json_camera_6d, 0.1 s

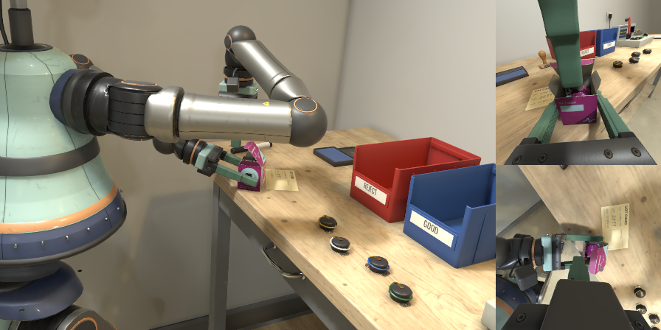R -27 -54 1148, -5 93 37, 97 13 -20, 0. L 17 26 1168, 93 37 -7, -21 36 -91, 60. Camera 480, 6 -93 -37
{"right": {"position": [-0.027, -0.054, 1.148], "rotation": [0.232, -0.353, 0.906, 0.971, 0.134, -0.196], "gripper": 0.000}, "left": {"position": [0.017, 0.026, 1.168], "rotation": [0.313, -0.857, -0.409, -0.213, 0.357, -0.910], "gripper": 0.060}}

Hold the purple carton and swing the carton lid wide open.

{"right": {"position": [-0.028, -0.043, 1.152], "rotation": [0.232, -0.354, 0.906, 0.971, 0.134, -0.196], "gripper": 0.000}, "left": {"position": [0.017, 0.026, 1.168], "rotation": [0.313, -0.857, -0.409, -0.211, 0.357, -0.910], "gripper": 0.058}}
